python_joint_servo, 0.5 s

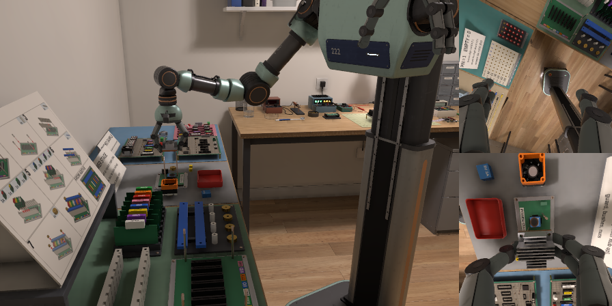R joints 26 22 79 21 -105 18, 542 -392 122, 0 0 -100, 92 -39 0, 45, tips 0 -31 145, 12 31 147, -12 31 147. L joints -2 146 113 -36 69 -77, 411 363 495, 0 0 -100, 0 -100 0, 126, tips 0 75 145, 12 -74 147, -12 -74 147. Torso joints 806. Base. Camera 948 782 526, -45 -83 -33, -88 48 0
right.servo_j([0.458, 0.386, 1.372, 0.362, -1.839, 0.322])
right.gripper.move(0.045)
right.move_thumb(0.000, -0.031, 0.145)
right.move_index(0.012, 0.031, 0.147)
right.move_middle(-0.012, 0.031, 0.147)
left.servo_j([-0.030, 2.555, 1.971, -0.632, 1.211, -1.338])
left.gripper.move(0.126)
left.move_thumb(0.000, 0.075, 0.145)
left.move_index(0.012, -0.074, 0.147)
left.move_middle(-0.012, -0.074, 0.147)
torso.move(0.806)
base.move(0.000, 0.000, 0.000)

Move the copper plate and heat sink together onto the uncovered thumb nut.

right.servo_j([0.369, 0.569, 1.317, 0.538, -1.720, 0.262])
right.gripper.move(0.030)
right.move_thumb(0.000, -0.017, 0.142)
right.move_index(0.012, 0.019, 0.144)
right.move_middle(-0.012, 0.020, 0.144)
left.servo_j([-0.031, 2.554, 1.970, -0.632, 1.211, -1.339])
